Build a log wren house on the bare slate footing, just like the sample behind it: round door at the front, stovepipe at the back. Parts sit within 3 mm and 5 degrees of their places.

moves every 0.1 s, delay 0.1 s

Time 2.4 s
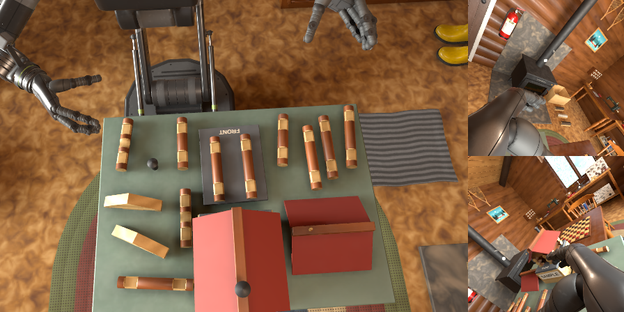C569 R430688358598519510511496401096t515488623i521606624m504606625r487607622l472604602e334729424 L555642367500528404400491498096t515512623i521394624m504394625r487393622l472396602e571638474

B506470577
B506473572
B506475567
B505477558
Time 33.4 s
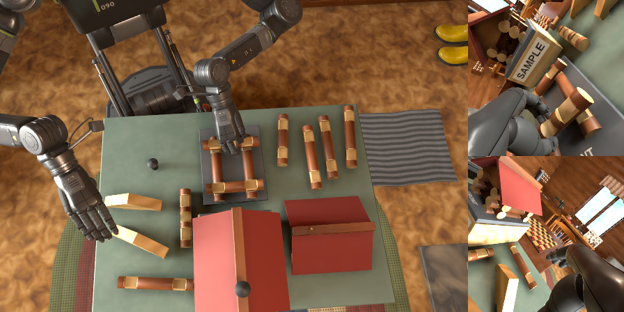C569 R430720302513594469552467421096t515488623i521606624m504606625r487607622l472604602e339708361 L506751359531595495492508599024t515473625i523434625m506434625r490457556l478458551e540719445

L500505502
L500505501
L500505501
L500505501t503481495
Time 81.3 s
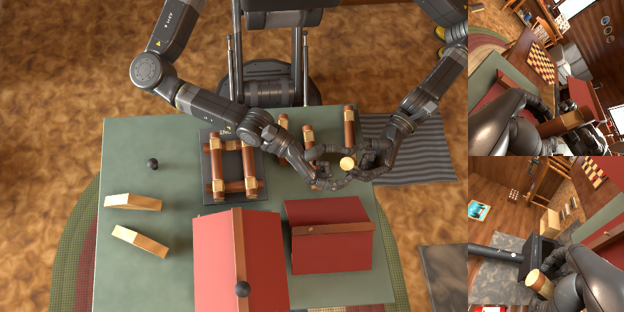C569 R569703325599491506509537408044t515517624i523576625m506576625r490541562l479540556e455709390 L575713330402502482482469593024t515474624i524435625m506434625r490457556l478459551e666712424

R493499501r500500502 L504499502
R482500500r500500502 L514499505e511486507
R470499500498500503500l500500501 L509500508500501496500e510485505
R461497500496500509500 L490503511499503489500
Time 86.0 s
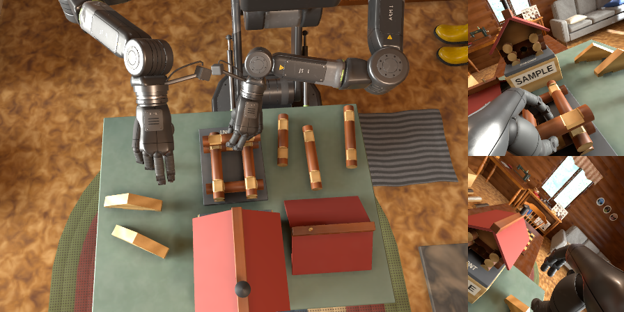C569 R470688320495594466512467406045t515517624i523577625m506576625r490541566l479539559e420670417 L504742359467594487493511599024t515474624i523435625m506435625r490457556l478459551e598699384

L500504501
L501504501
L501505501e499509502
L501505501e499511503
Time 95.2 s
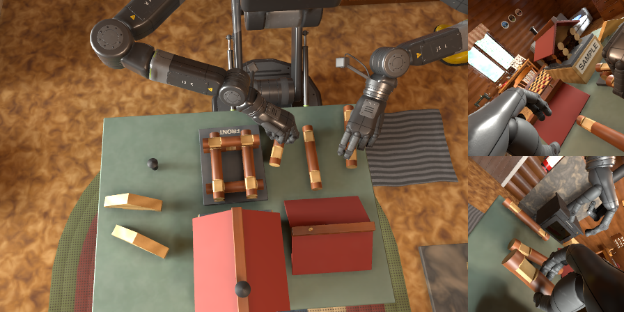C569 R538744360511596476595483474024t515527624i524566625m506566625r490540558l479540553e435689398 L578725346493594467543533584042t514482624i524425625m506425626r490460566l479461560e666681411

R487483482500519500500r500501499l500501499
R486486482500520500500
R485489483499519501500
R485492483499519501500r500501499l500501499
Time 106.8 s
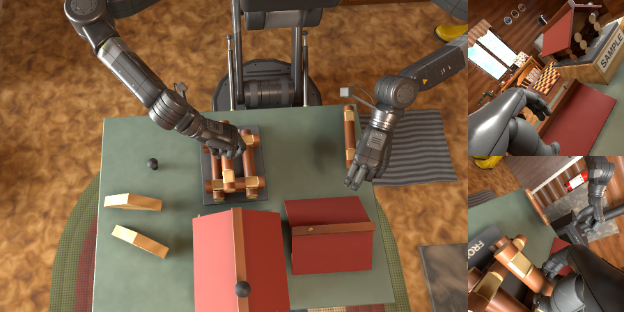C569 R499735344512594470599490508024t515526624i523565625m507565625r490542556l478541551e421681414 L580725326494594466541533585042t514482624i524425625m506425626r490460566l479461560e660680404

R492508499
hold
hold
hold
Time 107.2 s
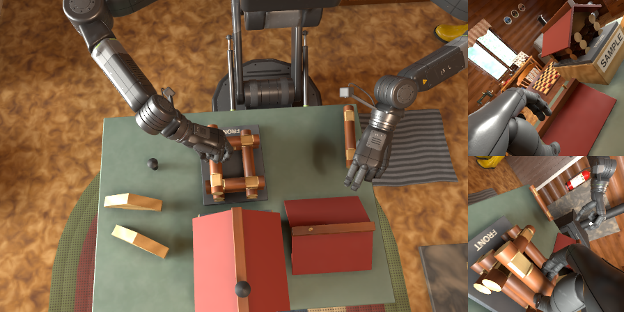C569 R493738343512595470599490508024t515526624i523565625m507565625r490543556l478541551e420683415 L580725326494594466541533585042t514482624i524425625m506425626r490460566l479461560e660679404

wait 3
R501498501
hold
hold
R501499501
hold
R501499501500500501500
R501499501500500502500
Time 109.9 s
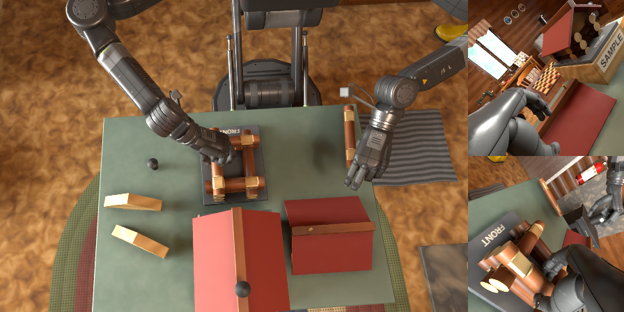C569 R494744344504595470600499509024t515525624i523564625m507565625r490543556l478541551e422683413 L580725326494594466541533585042t514482624i524425625m506425626r490460566l479461560e660679404

Rt500499500i500501500m500501500
Rt500499500i499502500m500502500
Rt500499500i500502500m500502500
Rt500498500i500503500m500503500
Rt500493500i500508500m500508500r500499502l500499501
Ri500508500m500508500r500496504l500498505
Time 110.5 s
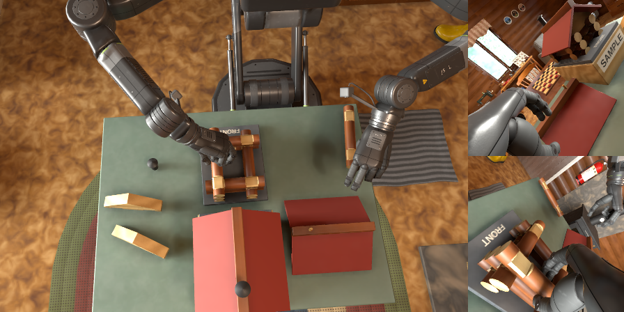C569 R494744344504595470600499509030t515523625i523567625m506568626r490543556l478541551e422683413 L580725326494594466541533585042t514482624i524425625m506425626r490460566l479461560e660679404

Rt500497500r500499505
Rr500499503
R501496501r500501504 L502499501500499500500
R500486502l501500502 L507499501500498500500
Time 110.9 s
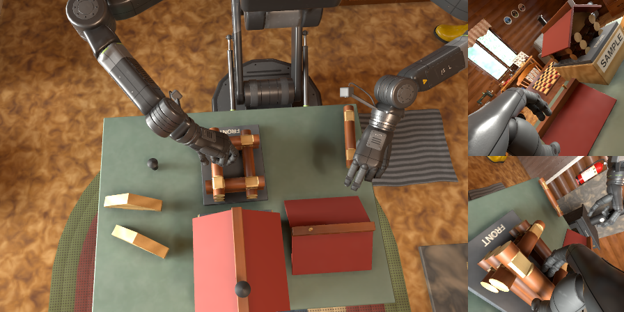C569 R494744344504595470600499509043t515518625i523575625m506575626r490541561l478539555e422683413 L580725326494594466541533585042t514482624i524425625m506425626r490460566l479461560e660679404

R505478505r500501503 L513499502500497500500
R519478509500501499500r500500502e502490496 L520499503500496500500
R534484512500502499500l500500502 L525499503500495500500
R545493514500502499500r500499501 L531499503500494500500
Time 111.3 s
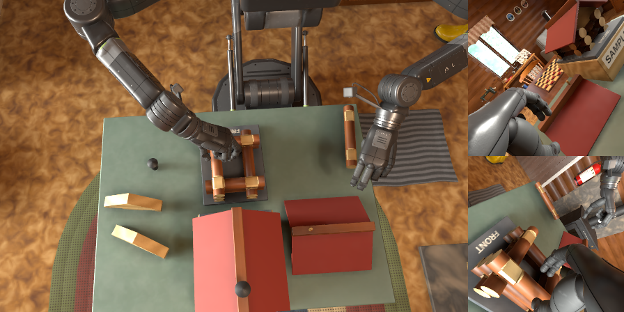C569 R497737345504595470600498508042t515518625i523575625m506575626r490542564l479539557e422681413 L585725327496594466537533587042t514482624i524425625m506425626r490460566l479461560e663680407

R551500515500502499500r500499501l500500502 L534499503500493500500
R552505516500502499500e519497476 L534499503500493500500e514497518
R552505516500502498500r500499501e522496474 L531499503500493500500e512496516
R551505516499502498500 L527498503500494500500
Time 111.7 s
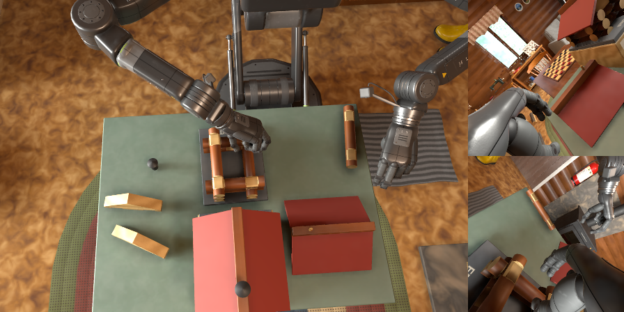C569 R518737351504595470600497505042t515518625i523575625m506575626r490541565l479539559e428679404 L598725327499594466529533590042t514482624i524425625m506425626r490460566l479461560e669680414

R551506516499503498500 L522500502500495500500
R551505515500503498500 L517498501499496500500
R550506516500502498500 L512499502
R550505515500502498500
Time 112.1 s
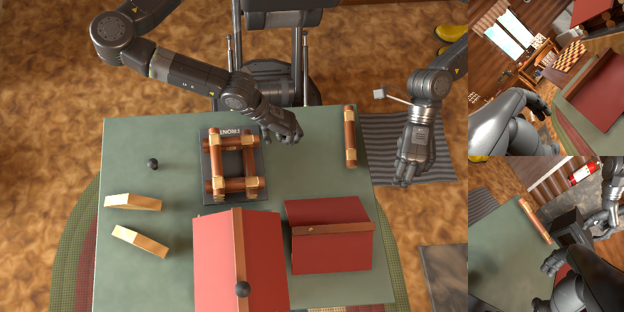C569 R540739357505595469600495502042t515518625i523575625m506575626r490540566l479539560e440680392 L608725328501594466522533592042t514482624i524425625m506425626r490460566l479461560e672680419

R551505516500503498500
R551505515500503498500e544514479
R550506515499503498500e546515482
R550505516499502498500
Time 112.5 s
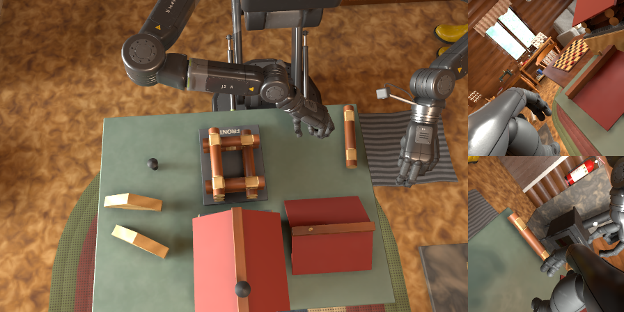C569 R562742363506595470600493498042t515518625i523575625m506575626r490540566l479539560e458685382 L610725328502594465521533592042t514482624i524425625m506425626r490460566l479461560e673680420

R549505515500502498500
R546506514500502498500
R539507513499502499500
R527508510499501499500
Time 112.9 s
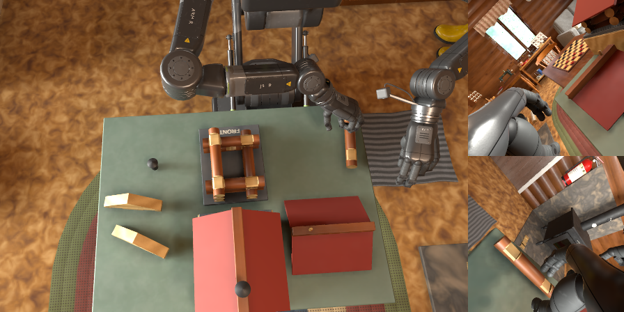C569 R583745369507595469599491495042t515518625i523575625m506575626r490540566l479539560e477692377 L610725328502594465521533592042t514482624i524425625m506425626r490460566l479461560e673679420

R515507506
R505505502
hold
hold
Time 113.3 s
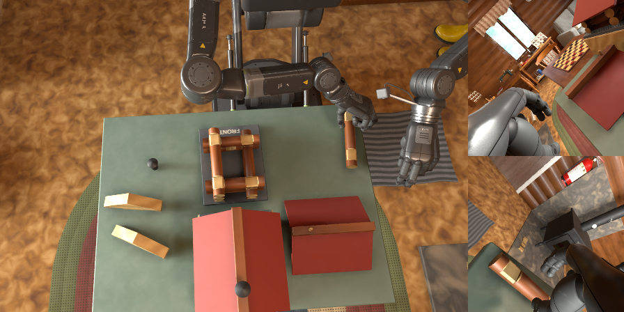C569 R591748371508595469599490494042t515518625i523575625m506575626r490540566l479539560e486697377 L610725328502594465521533592042t514482624i524425625m506425626r490460566l479461560e673679420

hold
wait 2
R498499501
hold
hold
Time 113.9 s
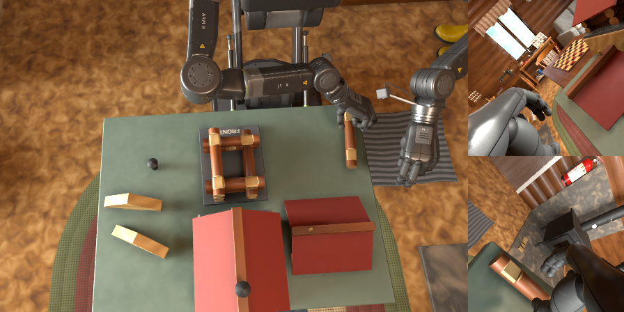C569 R591748371508595469599490494042t515518625i523575625m506575626r490540566l479539560e486697377 L610725328502594465521533592042t514482624i524425625m506425626r490460566l479461560e673679420

hold
R499505499
R500512497e502504501
R500517495
R501518494
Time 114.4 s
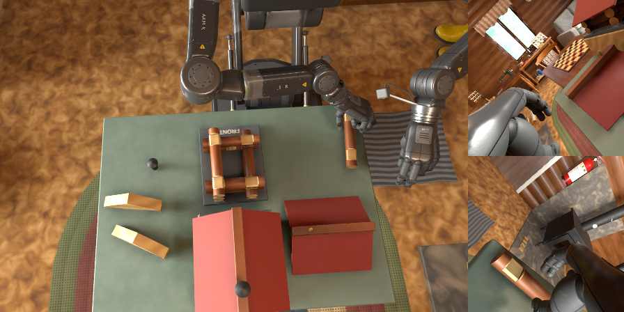C569 R591751371508595469599490494042t515518625i523575625m506575626r490540566l479539560e486698377 L610725328502594465521533592042t514482624i524425625m506425626r490460566l479461560e673679420

R500515495
R500510497500501500500
R499505499
hold
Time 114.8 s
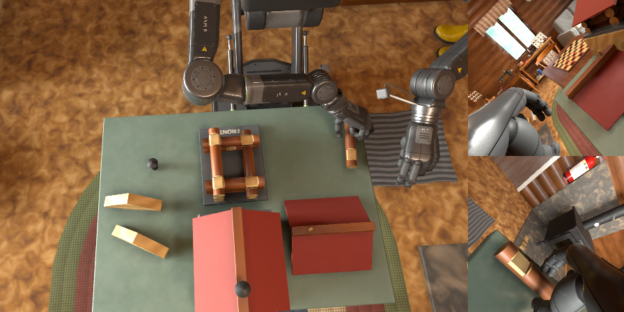C569 R592758368508595469599490493042t515518625i523575625m506575626r490540566l479539560e486701378 L610725328502594465521533592042t514482624i524425625m506425626r490460566l479461560e673679420

hold
hold
Rt500506500i500495500m500494500
hold
Ri500495500m500494500
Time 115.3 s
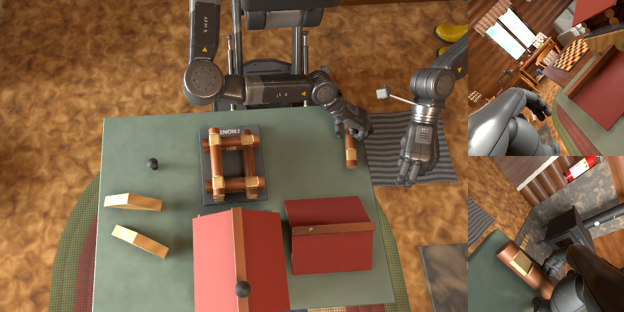C569 R592758368507595469599490493037t515521625i523573626m506573626r490540566l479539560e486702378 L610725328502594465521533592042t514482624i524425625m506425626r490460566l479461560e673679420

Rt500505500i500495500m500494500
Rt500504500i500495500m500494500
Rt500505500i500495500m500494500
Rt500500499i500494500m500499499
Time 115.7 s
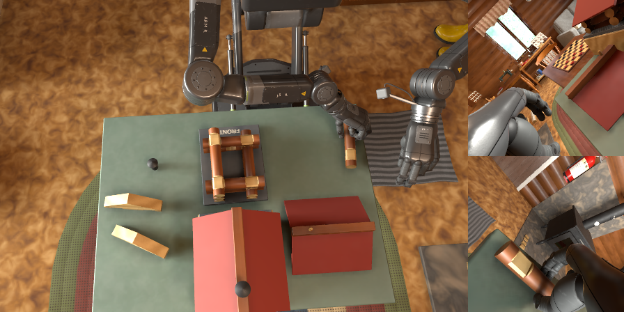C569 R592758368507595469599490493027t515525625i523567626m506567626r490540566l479539560e486702378 L610725328502594465521533592042t514482624i524425625m506425626r490460566l479461560e673679420

Rt500506498i500498499m500497498
Rt501514496i500496498m500494497r500501498l500500498
Rt502521495i499493498m499491497r500500497l501500497
R499493501t502520495i499492498
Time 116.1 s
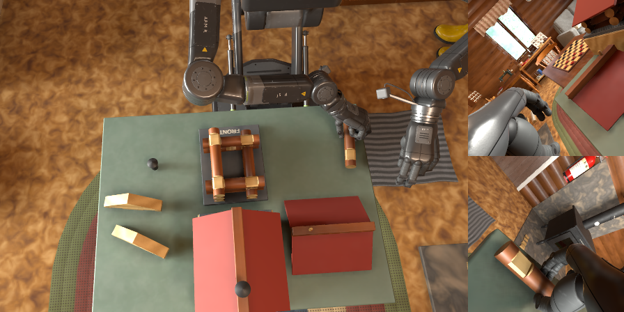C569 R592758368507595469599490493025t515526624i524566625m507566625r490540565l479539559e486702378 L610725328502594465521533592042t514482624i524425625m506425626r490460566l479461560e673679420

R499482502i499491498m499490497r500500497l501501497
R490476500500499499500r500500497
R474478494500498499500m500490496l500500498
R459482489500498500500r500500497l500500498e460478501
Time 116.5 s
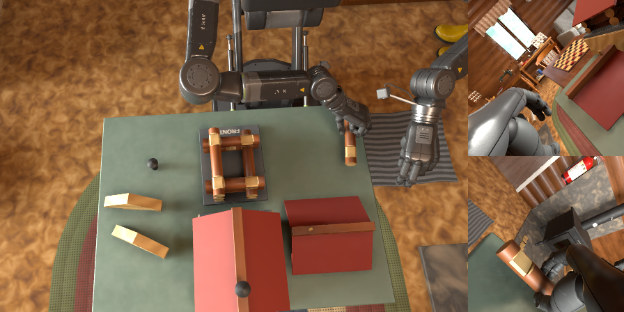C569 R589752368508595469599489494024t515527624i524566626m506566626r490540561l479540555e484698377 L610725328501594465521534592042t514482624i524425625m506425626r490460566l479461560e673679420

R451484486500498500500e454476504
R448487485500497500500r500501497l500501498e452477509
R448488485500497500500e453477513
R449487485500497500500 L500498501
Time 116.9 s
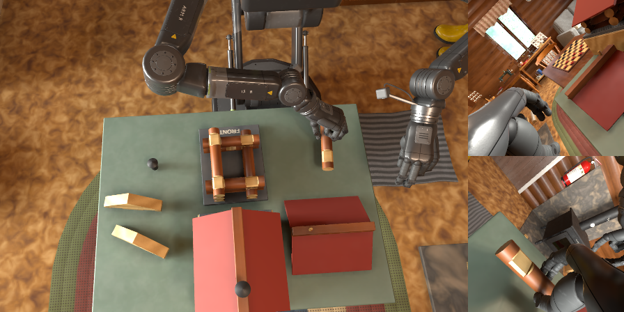C569 R569746362510594469599489498024t515527624i524566626m507566626r491541558l479540553e465689379 L610725328502594465521533592042t514482624i524425625m506425626r490460566l479461560e673680420

R448488485500497501500r499501498l500501498
R449489484500497501500
R448488484500497500500
R448488484501497500500i498491497r500502499
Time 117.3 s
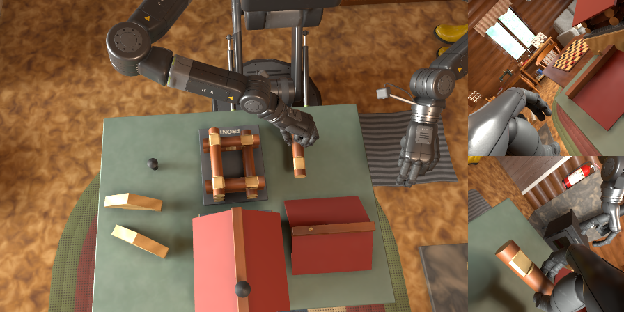C569 R547741355511594469599489502024t515527624i524566626m507566625r490542556l478542551e447680387 L610725328502594465521534592042t514482624i524425625m506425626r490460566l479461560e673679420

R448488484500497500500
R450489485500497500500
R453492487500497501500
R462496489
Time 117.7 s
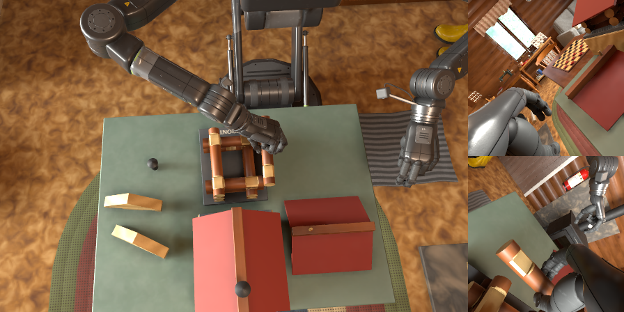C569 R525737348512594469599489506024t515527624i523566625m506566625r490543556l478542551e433679399 L610725328502594465521533592042t514482624i524425625m506425626r490460566l479461560e673679420

R475503493500498500500
R487505496
R495503499e499499501
R499500500
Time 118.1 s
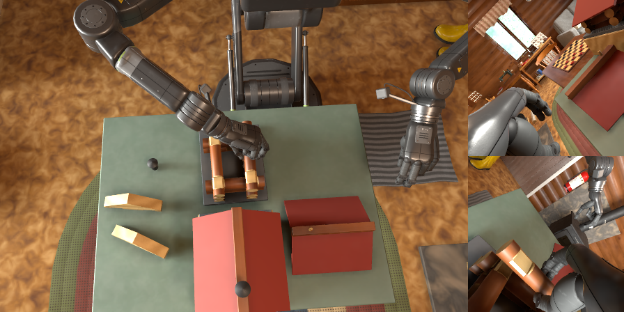C569 R516738345513594470599489508024t515527624i523566625m506566625r490543556l478542551e428682405 L610725328502594465521533592042t514482624i524425625m506425626r490460566l479461560e673679420

hold
hold
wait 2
R501499501
hold
